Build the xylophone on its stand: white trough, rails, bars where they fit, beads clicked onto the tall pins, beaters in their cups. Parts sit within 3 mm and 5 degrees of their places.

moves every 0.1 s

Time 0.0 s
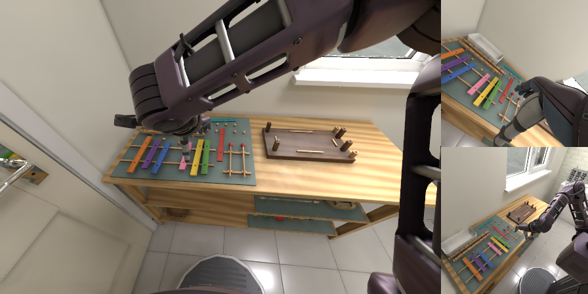C547 R486567317500600500512500599081t513490603i518589604m503590605r489590602l476588586e545494283 E507547

hold
E490500
R499500500 E467500
E439500
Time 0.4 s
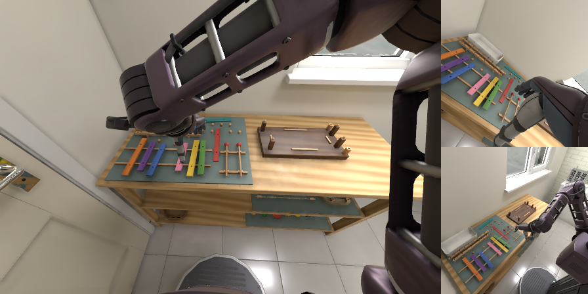C547 R481567316500600500506500600081t513490603i518589604m503590605r489590602l476588586e541494285 E504547

E423500
R500500499 E428500
hold
hold
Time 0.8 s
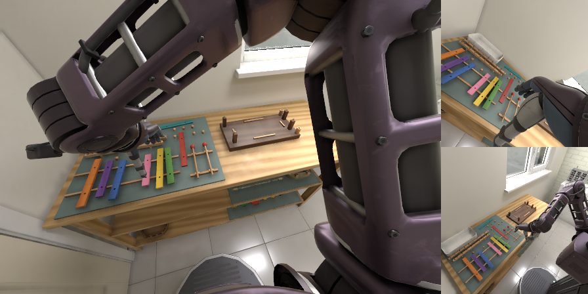C547 R459567306500600500479500598081t513490603i518589604m503590605r489590602l476588586e525494293 E488547

hold
hold
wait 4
Rr500497501
Ri501500500m501500500r500480499l501490505
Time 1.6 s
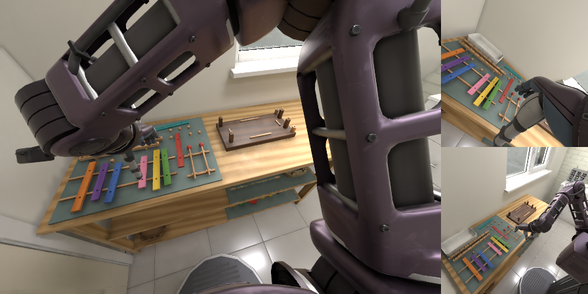C547 R458567306500600500477500597081t513490603i518589604m503590605r489588603l476588586e524494294 E487547

Ri502500500r501451484l504464503
Rm502500500r502449462l506447484
Rr502467457l505457462
Rr501490472l502481463
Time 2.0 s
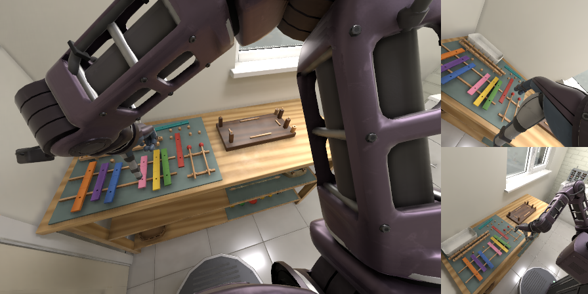C547 R458567306500600500477500597081t513490603i520589604m505590605r491533564l482532563e524494294 E487547

Rl500498479
Rr500500498
R499501501t500508501i500490501m500492500r500501496l500501497
R499504507501501500500t500512501i500485501m500488500
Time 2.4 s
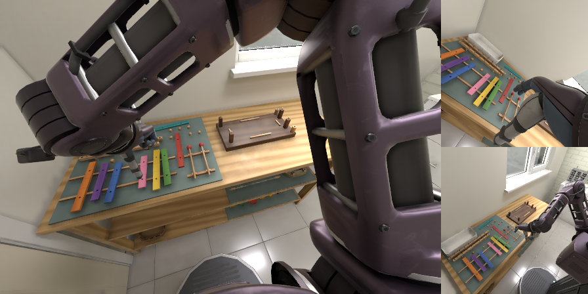C547 R458567306500600500477500597078t513494604i520583605m505585605r491534557l482533551e524494294 E487547

R499509516502501500500t500514501i500487501m500488500
R499517529503502500500t500512500i500489500m500488500
R499523540504503501500t500512500i500489500m500488500
R498528546505504501500t500513500i500490500m500488500
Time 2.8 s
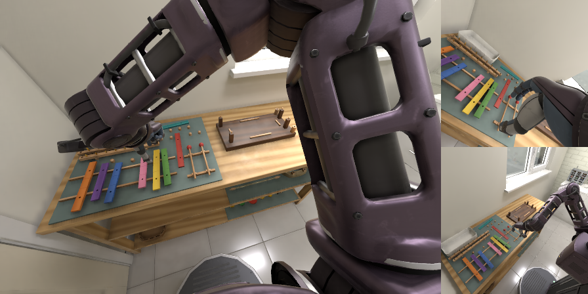C547 R458574318500600504481496598047t513509605i520567606m505570605r491534556l482533550e523499298 E487547

R498528548506504501500t500512500i500489500m500488500
R498529548506504501500t500510500i500488500m500488500e494531523
R498529548506504501500t500510500i500494500m500489500e497536526
R498530549506504501500t500503500i500495500m500495500e498542527
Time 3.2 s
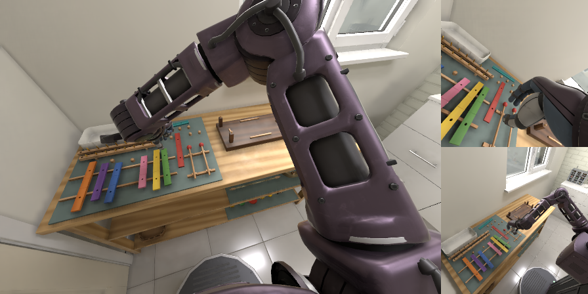C547 R457585337499599511486489598021t513522605i520556606m505556606r491534556l482533550e521510307 E487547

R498530549506504501500t500504500m500497500e498542523
R498531548506504501500t500505499i500495499m500497499e498545521
R498531547506504501500t500501500i500499500m500499500e497545517
R499531546506504501500t500501500e497547515
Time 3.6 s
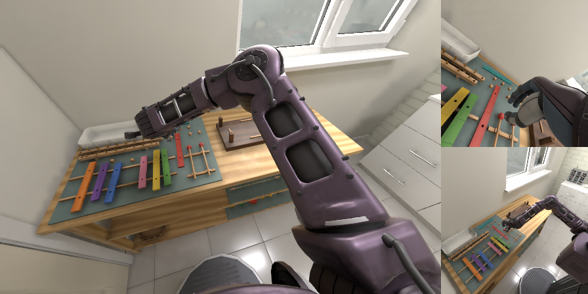C547 R456597357499598518491482598015t513525604i520553605m505553605r491534556l482533550e520527315 E487547

R499532545506504501500i500501500e496550512
R499532542505504501500e494549508
R498530537505503501500e492544503
R498525529504502501500e493540501
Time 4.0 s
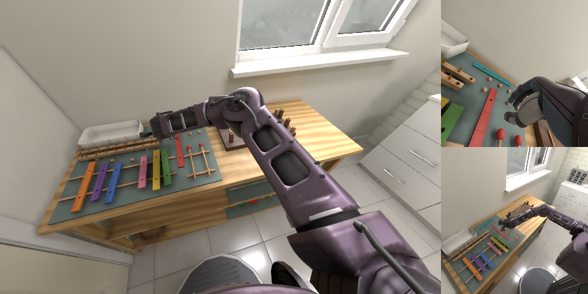C547 R456610373500597524496476597016t513525605i520553605m505554605r491534556l482533550e517546318 E487547

R499520520503502501500
R500515511e498524499
R500510505502501500500e497516499
R500505502e500510499
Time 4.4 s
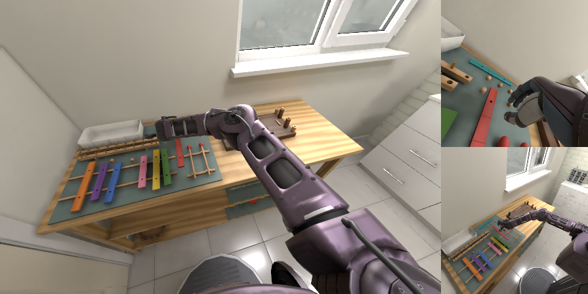C547 R456615377500597525498475597016t513525605i520553605m505554605r491534556l482533550e516556318 E487547

R499501500501500500500
hold
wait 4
R500499498
hold
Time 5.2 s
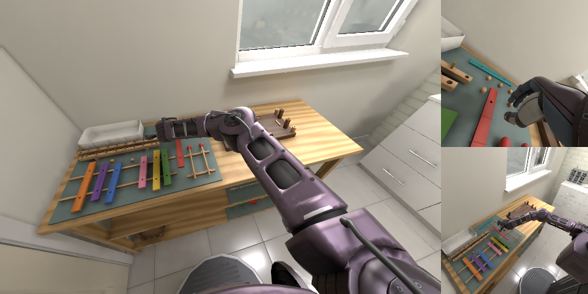C547 R456616377500597526498474597016t513525605i520553605m505554605r491534556l482533550e516557318 E487547

hold
R499499499
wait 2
B503504504
B511512512
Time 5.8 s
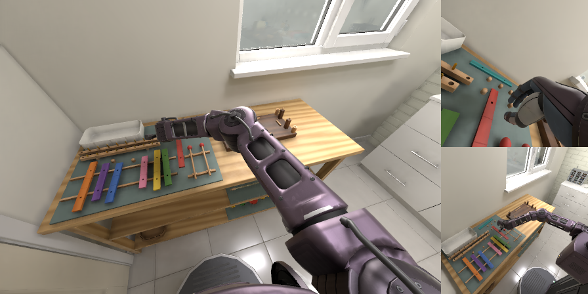C547 R455615378499597526498474597016t513525605i520553605m505554605r491534556l482533550e516557318 E487547

B521523523
B530533533
B536542542
B540547546
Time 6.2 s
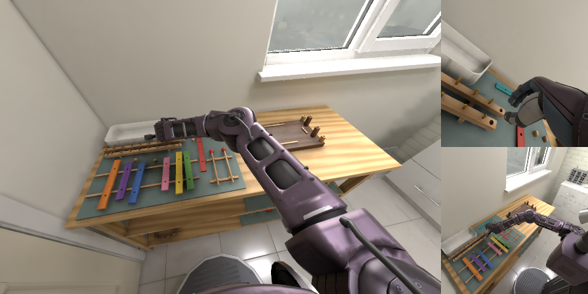C547 R455615377499597526498474597016t513525605i520553605m505554605r491534556l482533550e519557316 E487547

B541548547
B539545545
B535540541
B528532532
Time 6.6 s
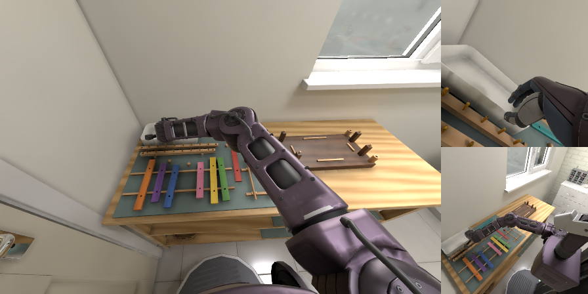C547 R456616377500597526498474597016t513525605i520553605m505554605r491534556l482533550e520557316 E487547

B519522521
B509510510
hold
hold
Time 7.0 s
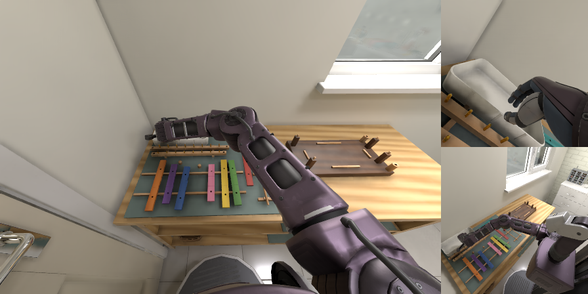C547 R456615377500597526498474597016t513525605i520553605m505554605r491534556l482533550e516556318 E487547

hold
hold
hold
hold
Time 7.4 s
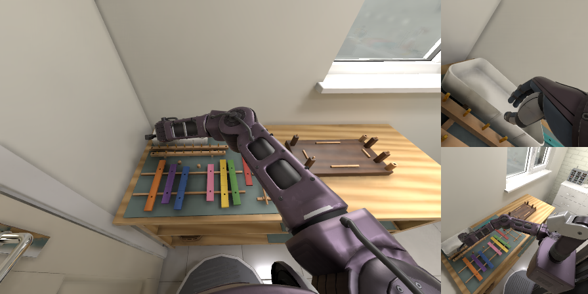C547 R455615377500597526498474597016t513525605i520553605m505554605r491534556l482533550e516557318 E487547

hold
hold
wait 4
R500506500
R499514500e499517498
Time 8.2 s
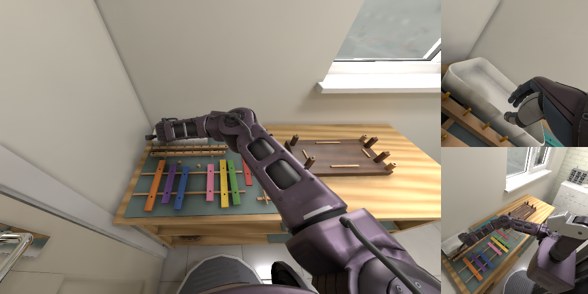C547 R455617378500597526498474597016t513525605i520553605m505554605r491534556l482533550e516557318 E487547

R499519499e501525497
R500519499e503524496
R501516499e501518497
R500513498e500514497
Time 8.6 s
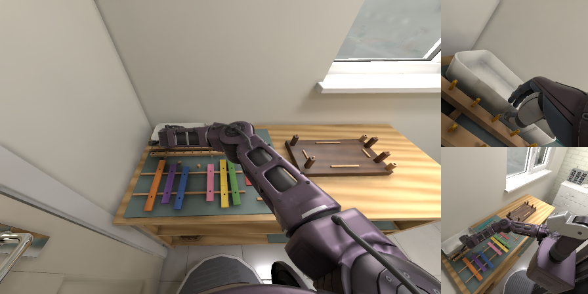C547 R455624377500597526498474597016t513525605i520553605m505554605r491534556l482533550e516566317 E487547

hold
hold
hold
R500501498t500506500i500495500m500495500
hold
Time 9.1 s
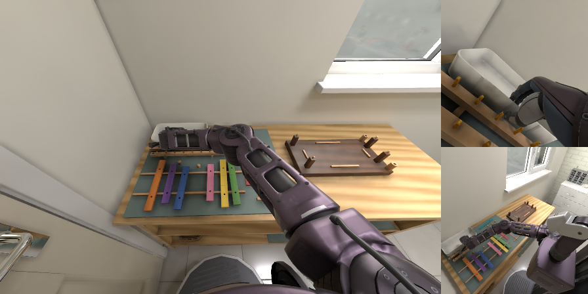C547 R455625377500597526498474597011t513527605i520551605m505552606r491534556l482533550e516568316 E487547

R500501498i500495500m500494500e502505499
Rt500505500i500495500m500494500
Rt500505500i500495500m500494500
Rt500505500i500494500m500494500
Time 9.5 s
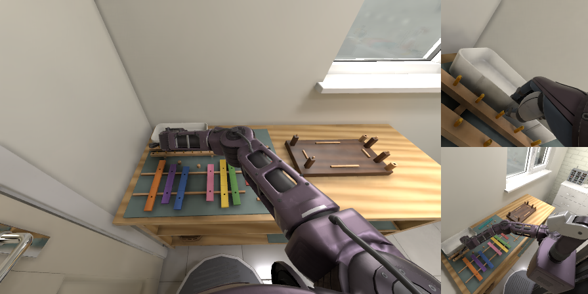C547 R455626377500597526498474597001t513532605i520546606m506545606r491534556l482533550e516569316 E487547

Rt501508497i499496498m499495497
Rt503525487i497488494m499488492r500500498l501500498
Rt506539473i495481488m498481486
R500498499t507541469i495479487m498479485r500500497
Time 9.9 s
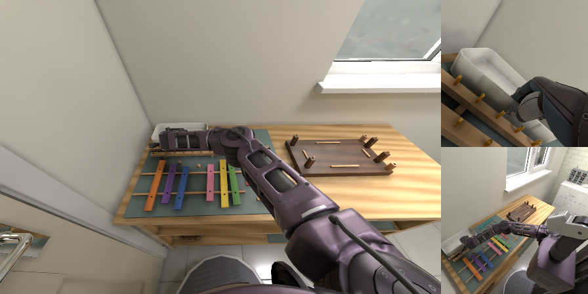C547 R455626377500597526498474597000t513535604i520545605m505545605r491534554l482533548e516569316 E487547

R500492499t507539471i495478487m499478485l501500498
R500484499r500500498
R503476498t507538472r500500498l500500498
R510472497m498478484r500500498l500500498
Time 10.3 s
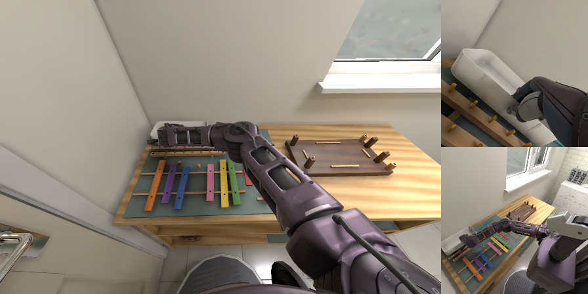C547 R456619377500597526498474597000t513536603i519545605m505545605r492534551l482533546e518566317 E487547

R525470496
R540470494i495477487r500500498l500500498e549477513
R551472492e557469511
R556475491500500500500e557464507
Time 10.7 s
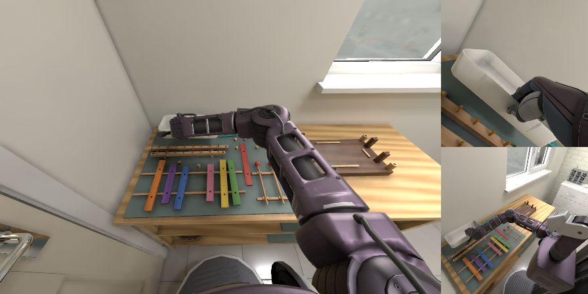C547 R472608374499596526498474596000t513536603i520545605m505545605r492534549l482533544e534558322 E487547

R557478491r500501498l500501499
R558480491e557474496
R558482491
R559482491
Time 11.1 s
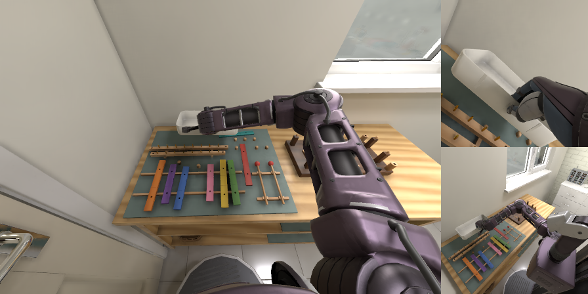C547 R494601371499596526497474596000t513536603i520545605m505545605r492534548l482534543e556547321 E487547

R559483490
R559485490e555491478
R559486491e555492473
R559487491e553495469
